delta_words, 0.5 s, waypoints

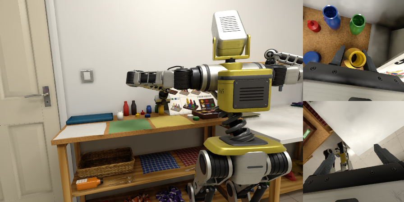R 716 109 1018, 0 100 0, 98 0 -22, 110. L 62 251 1280, -14 82 55, 97 0 24, 46. Base. Camera 301, -1 15 99, 100 4 0

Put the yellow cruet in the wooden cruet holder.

R right 0 tipaway 0 L right 1 up 9 tipaway 0 close 8 B500500500
